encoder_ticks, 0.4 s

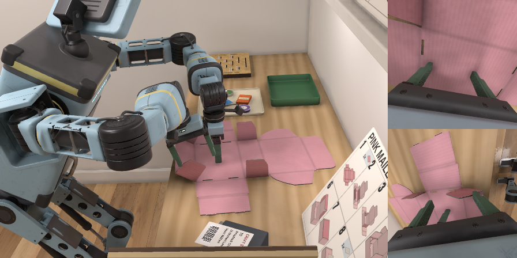R joints 132 36 -100 124 -100 80 -7, 456 -118 95, 27 2 -96, -96 -9 -27, 93. L joints 121 17 -101 91 89 -79 80, 510 38 15, 1 0 -100, 9 -100 0, 91. Torso joints 352. Base. Camera 577 -1160 764, -10 87 -48, 99 7 -8
3549,2462,912,3460,908,2962,1973,93,3426,2239,901,3085,3065,1147,2955,91,352,0,0,2048

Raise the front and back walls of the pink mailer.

3549,2433,909,3347,918,2941,1892,92,3407,2233,887,3073,3051,1161,2952,92,352,0,0,2048
